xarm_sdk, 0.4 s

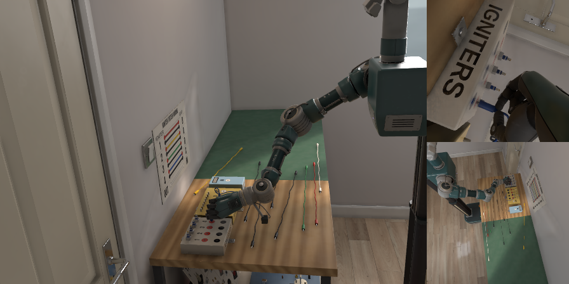R 670 88 76, 85 -39 -36, 43 90 2, 0, tips 15 38 106, 19 53 108, 7 45 63, -10 41 57, -21 41 52. Base. Camera 318 1413 851, 21 -91 -34, -98 -20 -8
arm.set_servo_cartesian([669.8, 88.2, 76.3, 176.8, 68.8, 151.8])
arm.set_gripper_position(0)
arm.move_thumb(15.3, 37.9, 105.6)
arm.move_index(19.0, 52.6, 108.0)
arm.move_middle(6.5, 44.6, 63.1)
arm.move_ring(-10.0, 40.8, 57.4)
arm.move_little(-21.3, 40.6, 51.7)
base.move(0.0, 0.0, 0.0)

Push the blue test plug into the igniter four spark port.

arm.set_servo_cartesian([667.6, 86.0, 60.4, 177.9, 68.5, 152.9])
arm.move_thumb(20.0, 56.1, 94.5)
arm.move_index(23.0, 35.6, 96.0)
arm.move_middle(6.5, 44.8, 63.1)
arm.move_ring(-10.0, 41.8, 56.4)
arm.move_little(-21.3, 41.6, 50.7)
